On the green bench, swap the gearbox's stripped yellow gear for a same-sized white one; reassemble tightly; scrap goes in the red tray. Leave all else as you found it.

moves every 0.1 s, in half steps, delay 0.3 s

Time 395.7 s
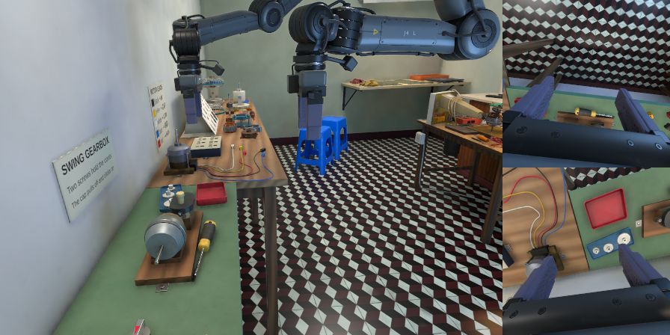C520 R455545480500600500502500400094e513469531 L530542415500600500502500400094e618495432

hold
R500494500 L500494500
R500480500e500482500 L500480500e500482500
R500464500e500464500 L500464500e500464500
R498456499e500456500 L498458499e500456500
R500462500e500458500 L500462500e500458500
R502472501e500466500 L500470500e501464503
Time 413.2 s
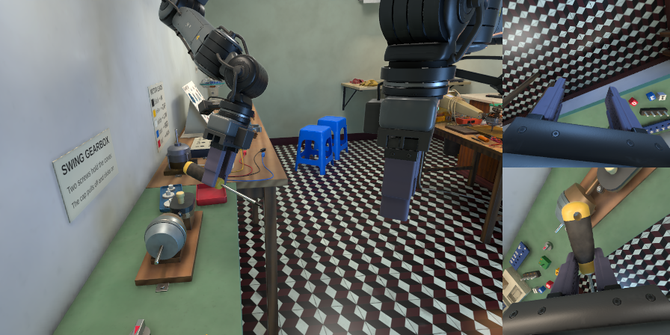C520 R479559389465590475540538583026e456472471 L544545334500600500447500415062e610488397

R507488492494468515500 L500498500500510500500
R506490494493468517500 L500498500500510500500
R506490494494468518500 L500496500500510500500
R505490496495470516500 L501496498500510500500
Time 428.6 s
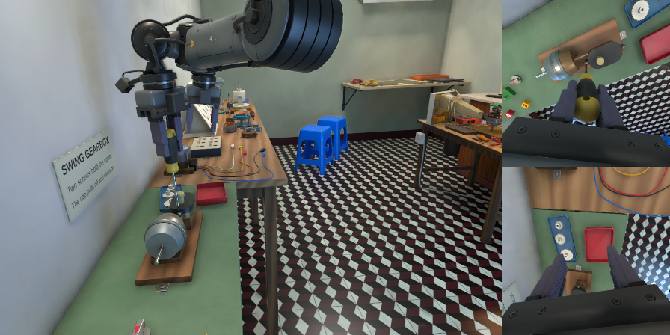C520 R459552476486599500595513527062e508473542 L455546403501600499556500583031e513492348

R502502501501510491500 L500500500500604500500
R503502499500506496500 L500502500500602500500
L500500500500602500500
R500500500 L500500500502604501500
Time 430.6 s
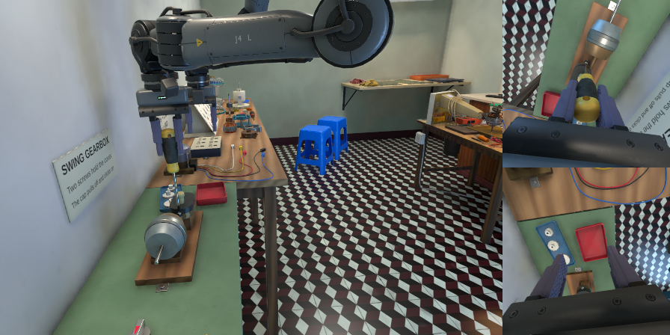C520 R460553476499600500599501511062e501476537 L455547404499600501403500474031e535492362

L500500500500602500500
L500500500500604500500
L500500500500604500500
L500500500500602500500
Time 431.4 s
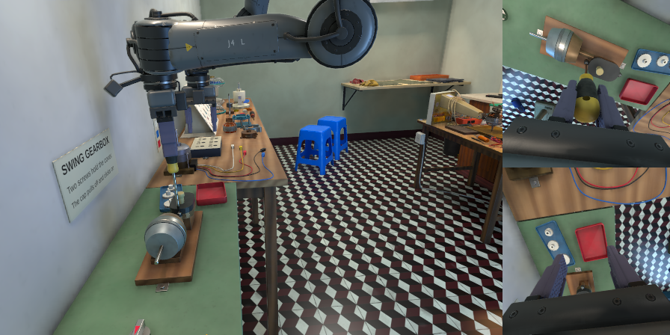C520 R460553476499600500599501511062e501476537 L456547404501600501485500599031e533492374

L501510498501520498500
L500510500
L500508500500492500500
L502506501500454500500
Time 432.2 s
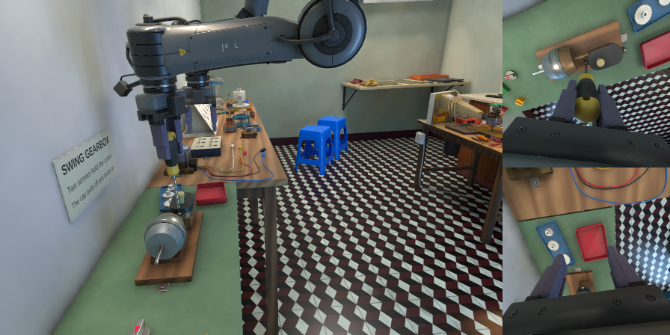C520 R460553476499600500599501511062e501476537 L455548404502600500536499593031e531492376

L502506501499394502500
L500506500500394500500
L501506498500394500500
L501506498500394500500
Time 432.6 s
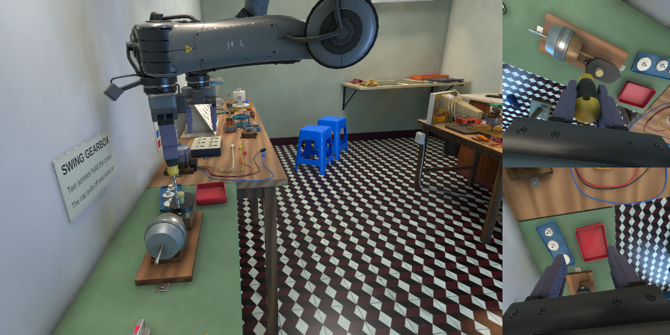C520 R460553476499600500599501511062e501476537 L455548404501600501461500592031e533493370

L501506498500394500500
L502506501498394499500
L502506501498394499500
L503506499500394500500
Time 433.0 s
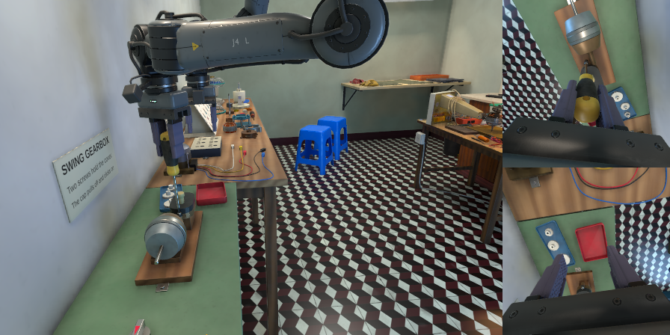C520 R460553476499600500599501511062e501476537 L455548404500600502407500537031e535492364

L503506499500394500500
L503506499500394500500
L501506498500394500500
L503506499500394500500
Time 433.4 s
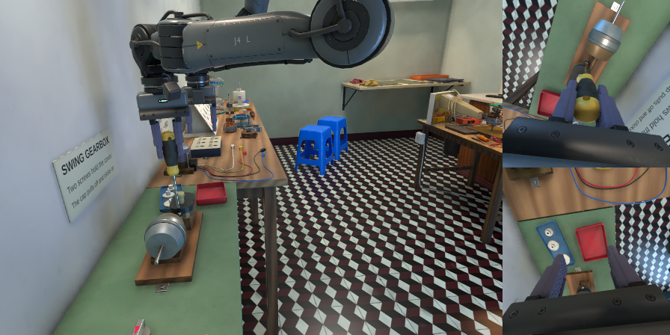C520 R460553476499600500599501511062e501476537 L455548404499600501409500460031e534492359

L503506499501394498500
L503506499501394498500
L502506501498394499500
L502506501498394499500
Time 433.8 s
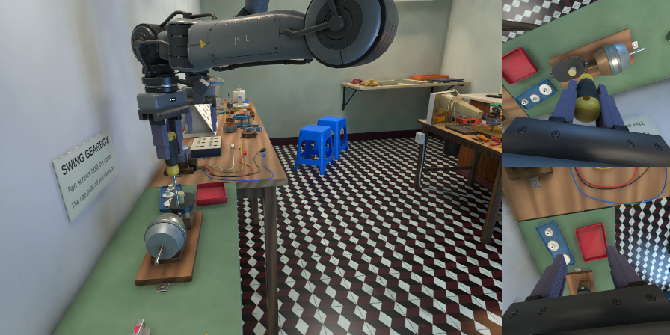C520 R460553476499600500599501511062e501476537 L455548404499600500455500411031e532492354

L503506499500394500500
L503506499502394501500
L503506499500394500500
L502506501500394500500
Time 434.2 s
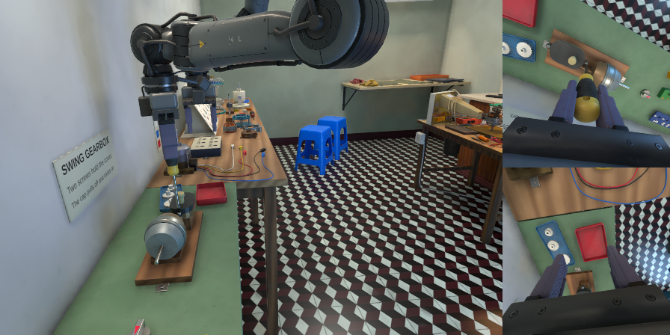C520 R460553476499600500599501511062e501476537 L455548404500600499541499409031e527493352

L502506501500394500500
L502506501500394500500
L502506501500394500500
L503506499500394500500
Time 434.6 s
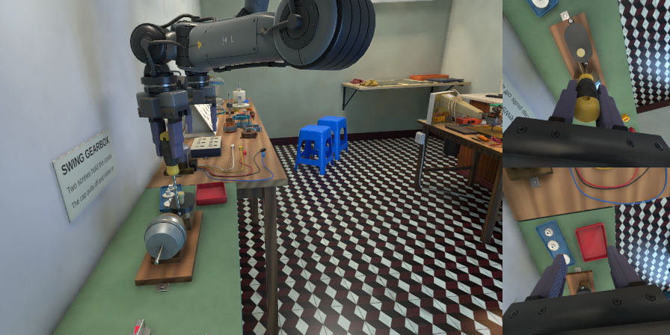C520 R460553476499600500599501511062e501476537 L455548404501600499594499465031e522493351

L504506500499394502500
L503506502499394502500e495500504
L502506501500400500500e511502509
L502506501500438500500
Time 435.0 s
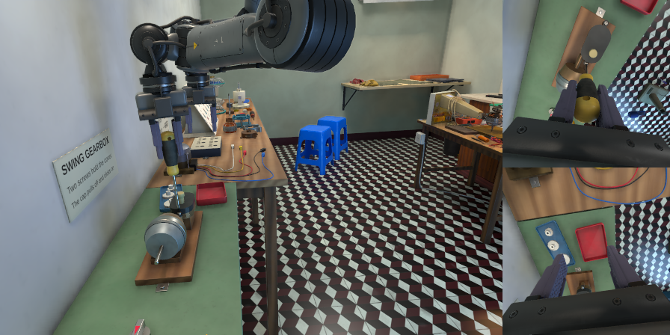C520 R460553476499600500599501511062e501476537 L455548404502600499590499543031e516492350

L503506499500478500500
hold
hold
L502496501500498500500
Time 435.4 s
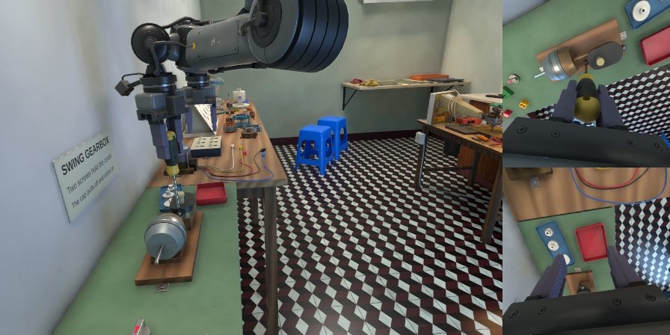C520 R460553476499600500599501511062e501476537 L455548404502600500546499589031e514492350

L502488501500506500500
L501488498500542500500
L498494499500582500500
L500498500500600500500
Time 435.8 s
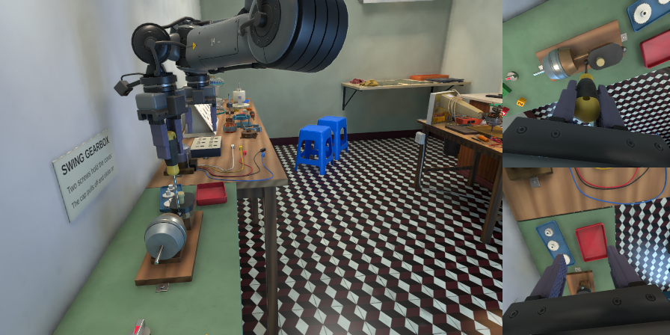C520 R460553476499600500599501511062e501476537 L455548404502600500544499590031e514492350

L502500501502602501500
L500500500502602501500
L500502500500602500500
L500500500500602500500
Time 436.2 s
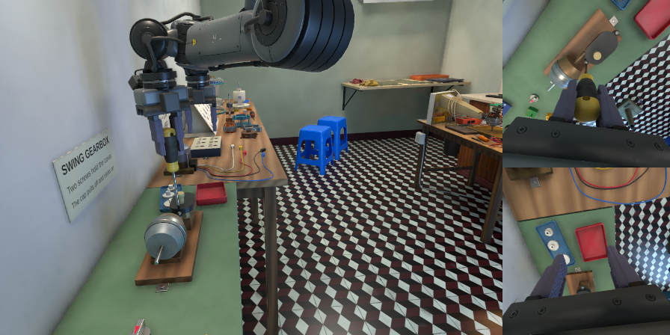C520 R460553476499600500599501511062e501476537 L455546404502600499583499555031e516492348

L500500500500602500500
L500500500500602500500
L498500499502602501500
L500500500501602498500
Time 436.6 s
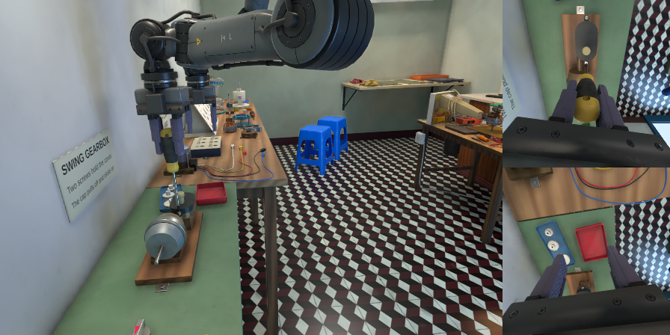C520 R460553476499600500599501511062e501476537 L455546404501600498600499490031e523492349

L502500501500604500500
L499500502500602500500
L500502500500602500500
L500500500500602500500
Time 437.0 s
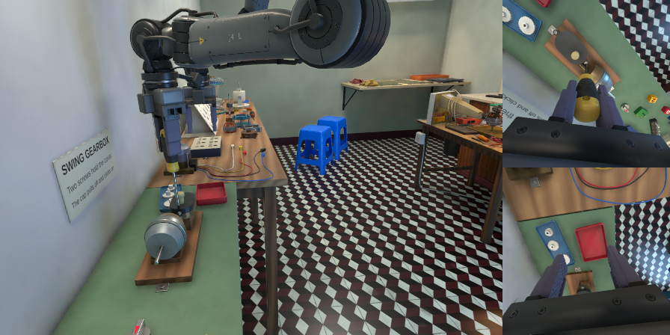C520 R460553476499600500599501511062e501476537 L455546403499600499563500423031e528492352

L500500500500602500500
L500500500500602500500
L499500502500604500500
L500500500500604500500
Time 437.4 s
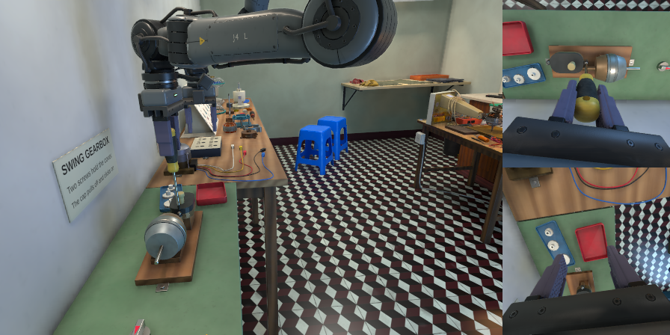C520 R460553476499600500599501511062e501476537 L455546404499600500480500402031e532492355

L500500500500602500500
L500500500500602500500
L500500500500602500500
L500502500500602500500
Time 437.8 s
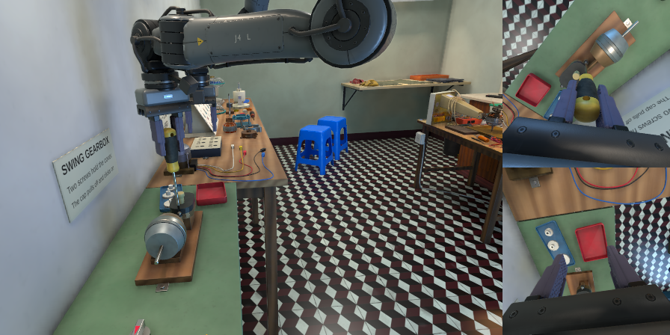C520 R460553476499600500599501511062e501476537 L455546404499600500422500437031e534492359

L500502500500602500500
L500500500500602500500
L500498500500602500500
L500500500500602500500
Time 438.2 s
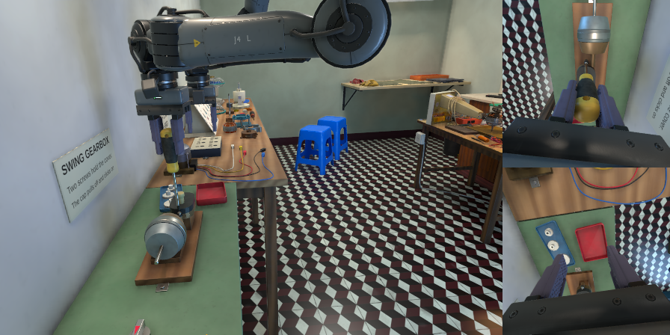C520 R460553476499600500599501511062e501476537 L455547404500600501402500521031e535492365

L500500500500602500500
L500500500500604500500
L500500500500604500500
L500500500500602500500e491498523
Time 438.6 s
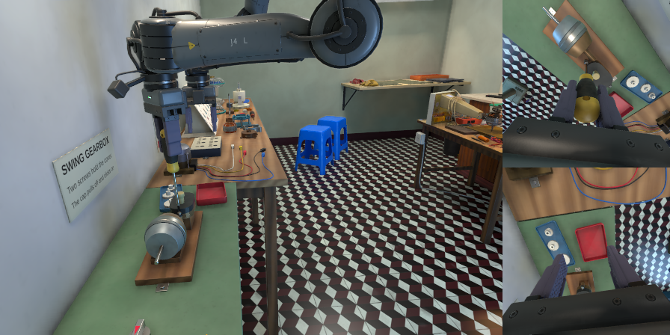C520 R460553476499600500599501511062e501476537 L456547404501600501445499584031e534492371

L500500500500594500500e496498511
L500506500500560500500
L500510500e498502483
L501510498e499502481
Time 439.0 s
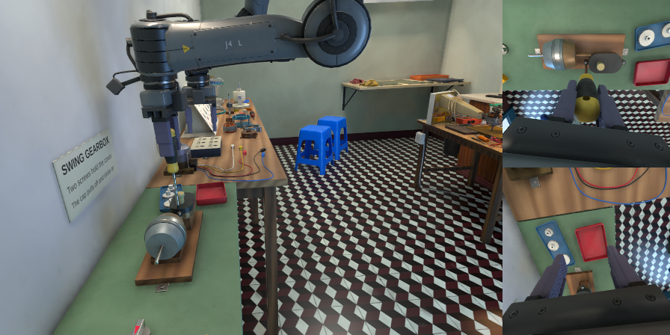C520 R460553476499600500599501511062e501476537 L455547404501600500521499598031e532492377

L500508500500492500500e499502486
L500506500500456500500e503502479
L502506501500416500500
L502506501500398500500
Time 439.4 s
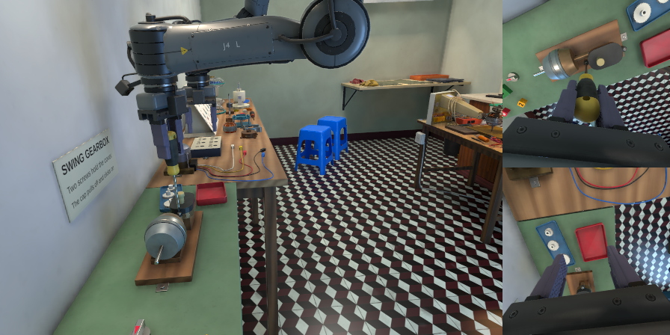C520 R460553476499600500599501511062e501476537 L456548404501600500546499589031e531492375

L502506501500396500500
L502506501499394502500
L500506500499394502500
L500506500500394500500
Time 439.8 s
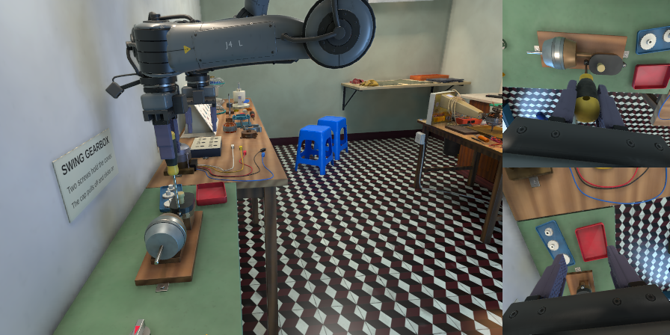C520 R460553476499600500599501511062e501476537 L455548404502600501496499600031e533492372

L501506498500394500500
L503506499499396502500
L501506498500394500500
L501506498500394500500
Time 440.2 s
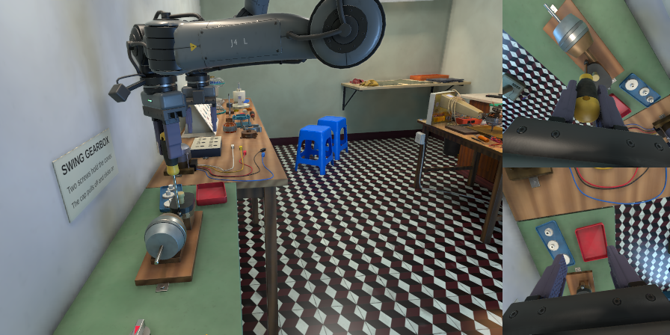C520 R460553476499600500599501511062e501476537 L455548404501600501433500575031e534492366

L502506501498394499500
L501506498500396500500
L503506499498394499500
L501506498500394500500
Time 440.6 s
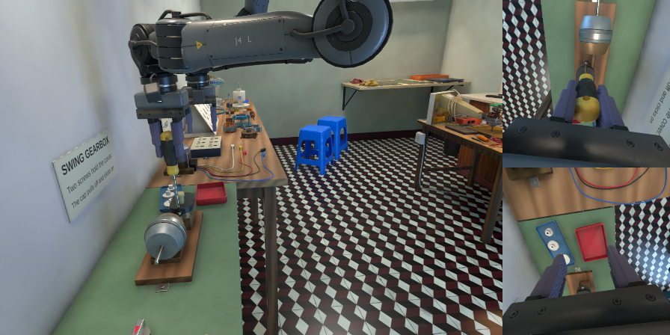C520 R460553476499600500599501511062e501476537 L455548404500600501400500495031e535492360

L503506499498396499500
L503506499500394500500
L503506499498394499500
L503506499500394500500
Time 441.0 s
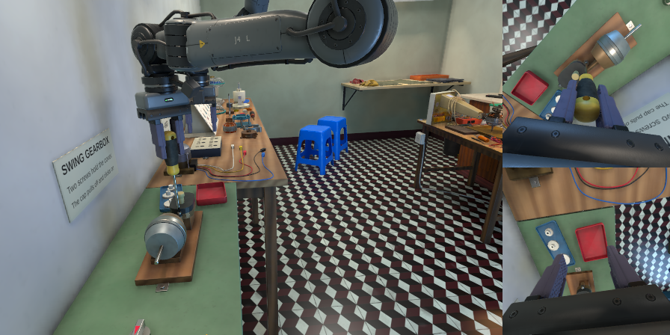C520 R460553476499600500599501511062e501476537 L455548404499600501432500426031e533492356

L503506499500394500500
L503506499500396500500
L502506501501396498500
L502506501501394498500
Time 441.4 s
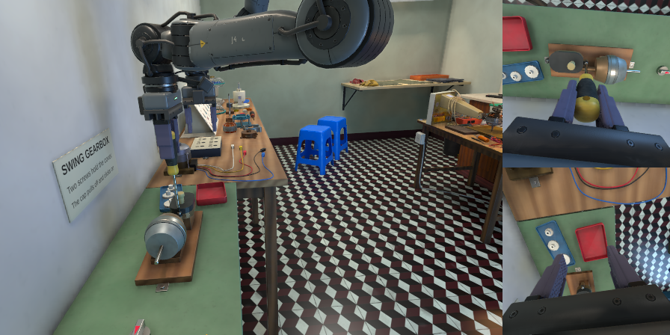C520 R460553476499600500599501511062e501476537 L455548404499600500495500400031e529492353

L502506501500394500500
L503506499500394500500
L503506499500394500500
L503506502500394500500
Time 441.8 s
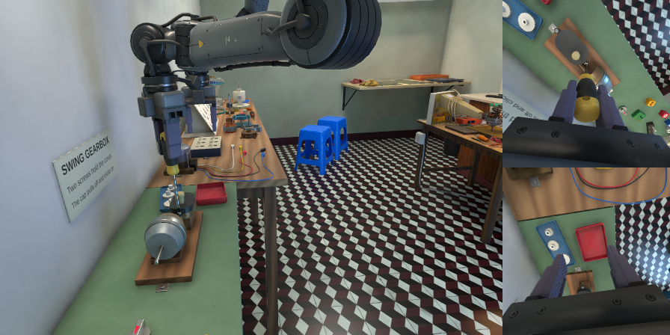C520 R460553476499600500599501511062e501476537 L455548404500600499574499433031e524493351

L502506501500396500500
L502506501500396500500
L502506501500394500500e491500504
L502506501500394500500e505502507
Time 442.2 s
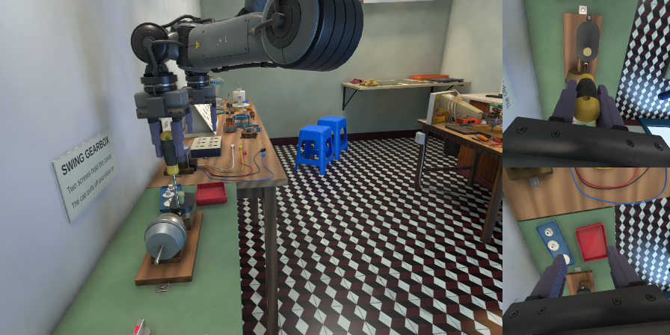C520 R460553476499600500599501511062e501476537 L455548403501600499600499495031e518492350

L502506501499402502500
L502506501499438502500
L502506501500476500500
hold
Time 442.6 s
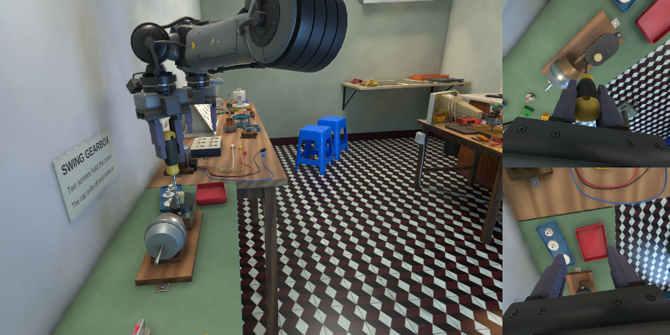C520 R460553476499600500599501511062e501476537 L455548404502600500567499574031e514492350

hold
L502496501
L503486499502506501500
L501488498500544500500
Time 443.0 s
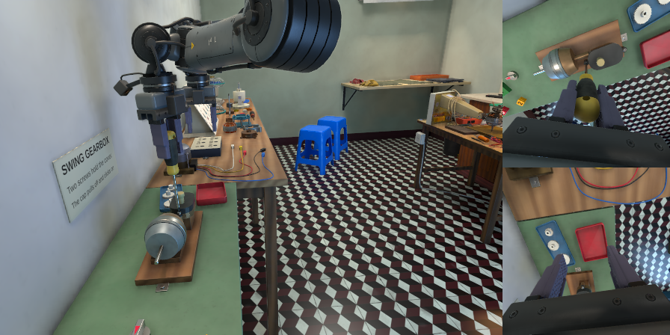C520 R460553476499600500599501511062e501476537 L455548404502600500544499590031e512492350

L500496500500582500500
L500500500500598500500
L500500500500602500500
L498500499502604501500
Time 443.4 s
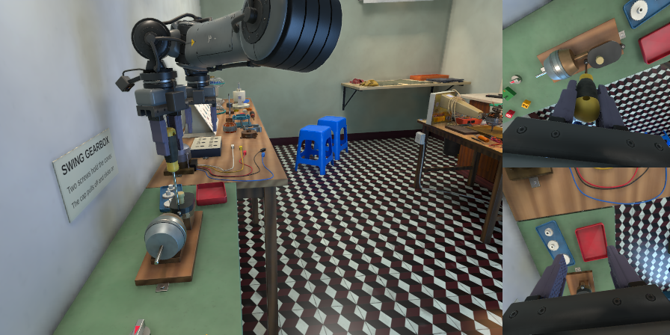C520 R460553476499600500599501511062e501476537 L455546403501600500557499582031e512492348

L500500500502602501500
L502500501500602500500
L499500502500602500500
L499500502500602500500
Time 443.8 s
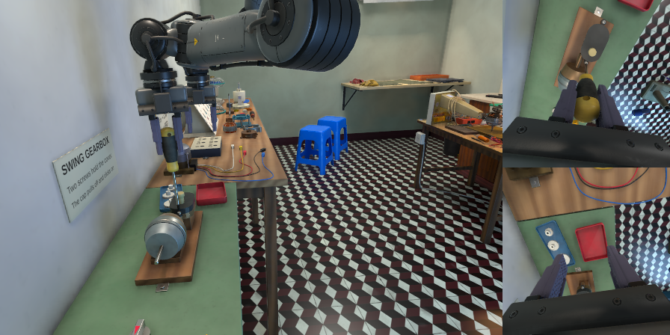C520 R460553476499600500599501511062e501476537 L455546403501600499598499519031e519492349

L500500500500604500500
L499500497500604500500
L500500500502602501500
L500500500502602501500
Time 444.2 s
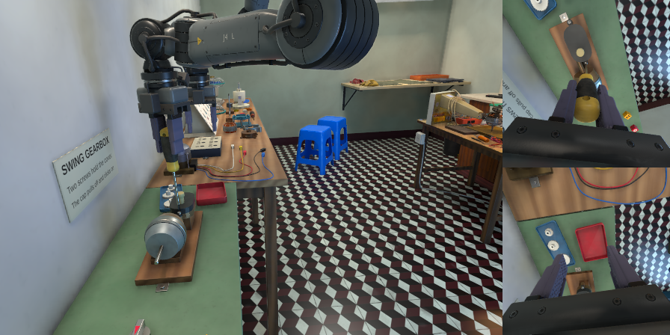C520 R460553476499600500599501511062e501476537 L455546404500600499583499444031e524492350

L500500500500602500500
L500500500500602500500
L499500502500602500500
L500502500500602500500
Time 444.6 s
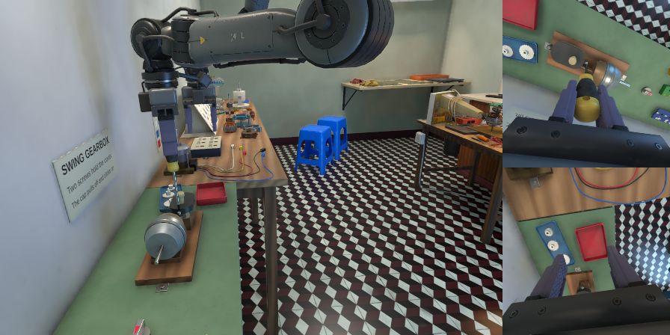C520 R460553476499600500599501511062e501476537 L455546404499600500519500402031e530492352

L500500500500602500500
L500500500500602500500
L500500500500602500500
L500500500500602500500
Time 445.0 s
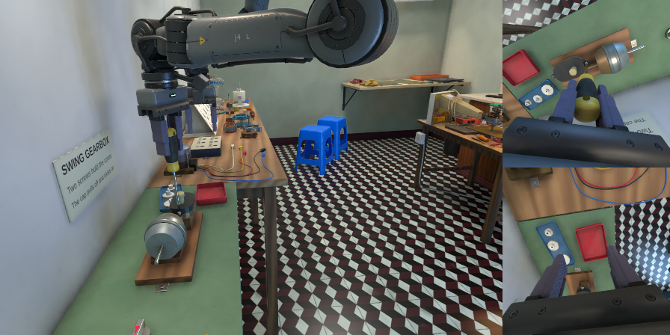C520 R460553476499600500599501511062e501476537 L455546404499600501444500417031e533492356

L500500500500602500500
L500502500500604500500
L500500500500604500500
L500500500500602500500
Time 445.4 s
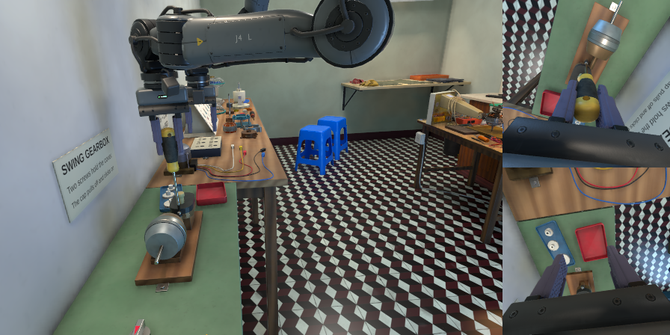C520 R460553476499600500599501511062e501476537 L455546404500600501402500481031e535492362

L500500500502602501500
L500500500502602501500
L502500501500602500500
L500500500500602500500
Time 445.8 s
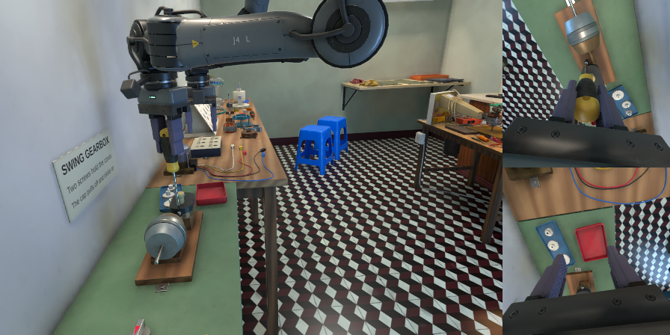C520 R460553476499600500599501511062e501476537 L455546404501600501418500557031e535492367

L498500499500602500500
L500500500500602500500
L500500500500596500500e493498517
L500504500500560500500
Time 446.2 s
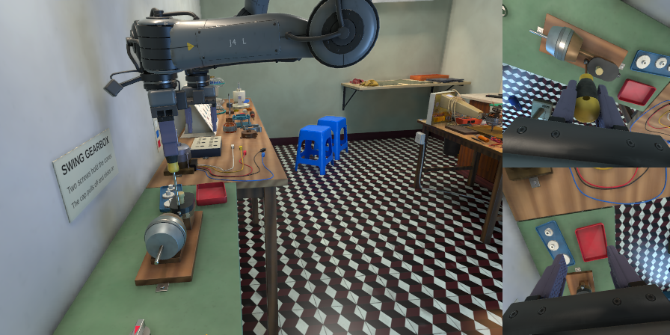C520 R460553476499600500599501511062e501476537 L456546404501600501472499596031e533492374

L501510498
L500512500500502500500
L500508500500492500500
L502506501500456500500
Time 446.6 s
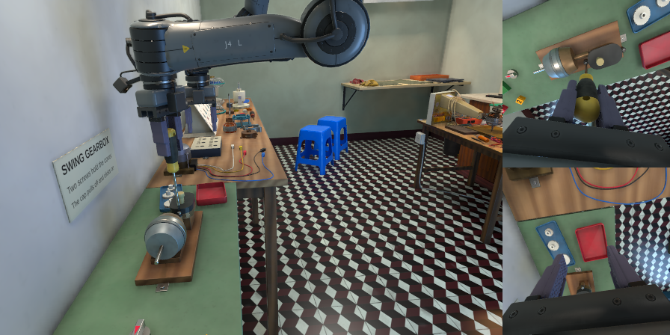C520 R460553476499600500599501511062e501476537 L456547404502600500545499589031e532492378

L502506501500416500500
L500506500500398500500
L502506501500396500500
L502506501500396500500
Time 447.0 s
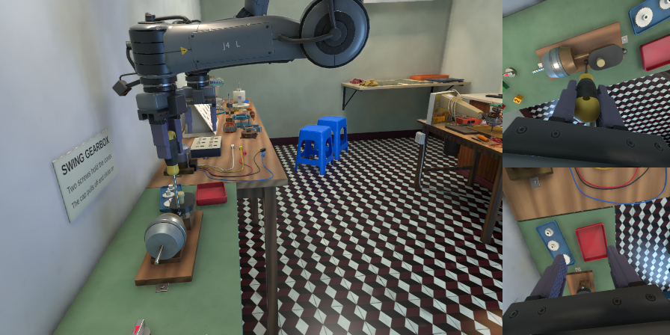C520 R460553476499600500599501511062e501476537 L455548404502600500540499592031e531492375

L502506501500394500500
L502506501500394500500
L502506501500394500500
L500506500500394500500
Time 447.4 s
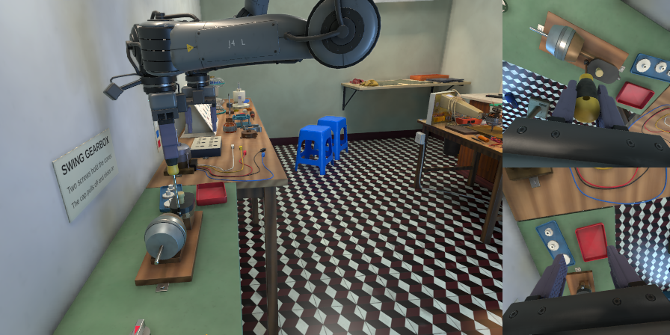C520 R460553476499600500599501511062e501476537 L455548404501600501459500591031e534492369

L500506500500394500500
L502506501500394500500
L501506498500394500500
L501506498500396500500
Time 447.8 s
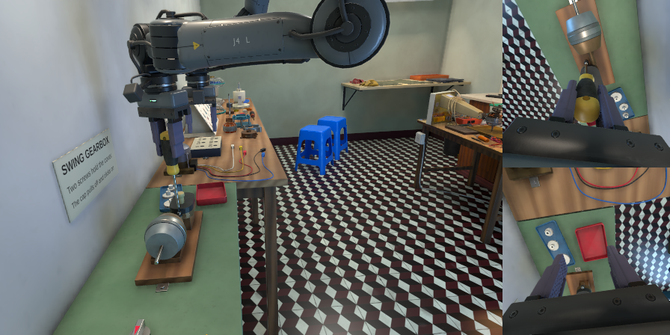C520 R460553476499600500599501511062e501476537 L455548404501600502406500534031e535492364

L502506501500394500500
L502506501500394500500
L502506501500394500500
L501506498500394500500
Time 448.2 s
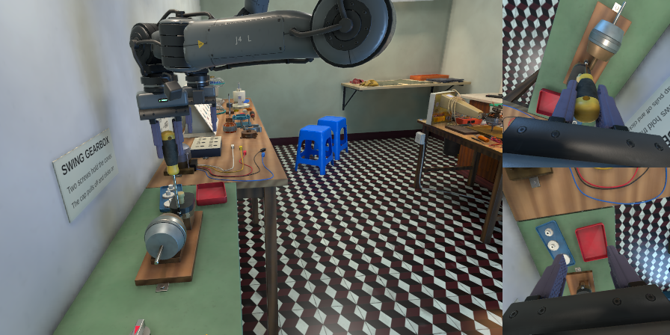C520 R460553476499600500599501511062e501476537 L455548404500600501409500458031e534492359

L501506498500396500500
L503506499500396500500
L503506499500394500500
L503506499501394498500
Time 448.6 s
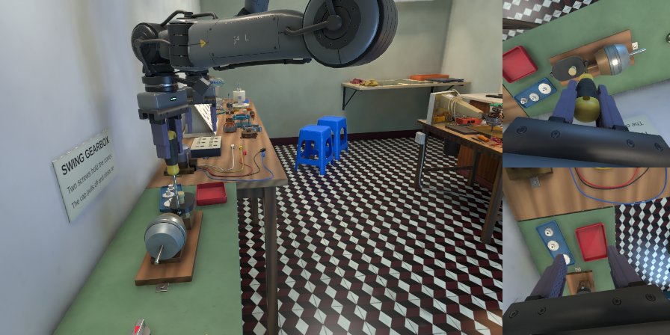C520 R460553476499600500599501511062e501476537 L455548404499600500466500406031e531492354

L503506499500394500500
L503506499498394499500
L503506499501394498500
L502506501500394500500
